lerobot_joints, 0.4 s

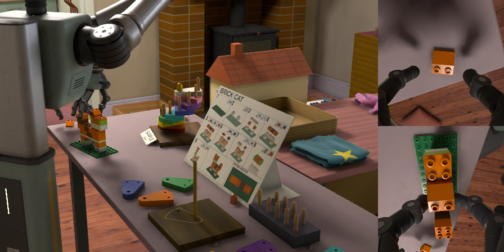R joints 117 13 -112 135 -58 9 55, 312 -26 159, -3 5 -100, -90 44 5, 24, tips 0 -22 144, 23 78 145, 0 20 145, -23 78 145. L joints 95 43 -116 99 -63 2 75, 527 232 47, 2 -7 -100, -32 94 -7, 54, tips 0 37 145, 23 -103 129, 0 -35 146, -23 -102 129. Torso joints 717. Base. Camera -1373 -1054 757, 88 34 -32, 36 -93 -1
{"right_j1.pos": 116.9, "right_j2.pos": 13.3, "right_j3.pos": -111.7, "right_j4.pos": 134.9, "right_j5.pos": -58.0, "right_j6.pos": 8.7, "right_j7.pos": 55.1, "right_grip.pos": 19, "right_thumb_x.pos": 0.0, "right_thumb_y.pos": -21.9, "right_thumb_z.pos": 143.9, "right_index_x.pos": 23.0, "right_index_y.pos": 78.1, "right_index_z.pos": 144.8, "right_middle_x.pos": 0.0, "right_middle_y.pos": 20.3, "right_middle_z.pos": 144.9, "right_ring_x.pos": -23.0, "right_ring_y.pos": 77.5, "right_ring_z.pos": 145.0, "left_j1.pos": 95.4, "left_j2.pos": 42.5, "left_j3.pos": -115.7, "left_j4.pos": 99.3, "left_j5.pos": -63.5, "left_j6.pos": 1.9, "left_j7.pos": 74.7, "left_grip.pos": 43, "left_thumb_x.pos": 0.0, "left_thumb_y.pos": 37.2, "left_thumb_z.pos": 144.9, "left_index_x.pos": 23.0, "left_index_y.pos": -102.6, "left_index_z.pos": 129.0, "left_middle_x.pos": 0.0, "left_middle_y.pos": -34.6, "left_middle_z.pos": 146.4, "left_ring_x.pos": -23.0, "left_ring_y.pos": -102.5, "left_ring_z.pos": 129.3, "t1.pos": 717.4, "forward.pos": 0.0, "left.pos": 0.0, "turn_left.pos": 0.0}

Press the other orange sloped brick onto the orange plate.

{"right_j1.pos": 116.0, "right_j2.pos": 13.0, "right_j3.pos": -112.7, "right_j4.pos": 134.7, "right_j5.pos": -57.8, "right_j6.pos": 7.3, "right_j7.pos": 54.8, "right_grip.pos": 8, "right_thumb_x.pos": 0.0, "right_thumb_y.pos": -0.4, "right_thumb_z.pos": 135.1, "right_index_x.pos": 23.0, "right_index_y.pos": 77.7, "right_index_z.pos": 144.9, "right_middle_x.pos": 0.0, "right_middle_y.pos": -12.0, "right_middle_z.pos": 129.8, "right_ring_x.pos": -23.0, "right_ring_y.pos": 77.2, "right_ring_z.pos": 145.1, "left_j1.pos": 95.0, "left_j2.pos": 42.3, "left_j3.pos": -115.8, "left_j4.pos": 98.6, "left_j5.pos": -63.3, "left_j6.pos": 2.0, "left_j7.pos": 74.6, "left_grip.pos": 42, "left_thumb_x.pos": 0.0, "left_thumb_y.pos": 36.1, "left_thumb_z.pos": 144.9, "left_index_x.pos": 23.0, "left_index_y.pos": -103.1, "left_index_z.pos": 128.4, "left_middle_x.pos": 0.0, "left_middle_y.pos": -33.8, "left_middle_z.pos": 146.4, "left_ring_x.pos": -23.0, "left_ring_y.pos": -101.8, "left_ring_z.pos": 128.9, "t1.pos": 715.9, "forward.pos": 0.0, "left.pos": 0.2, "turn_left.pos": 0.0}
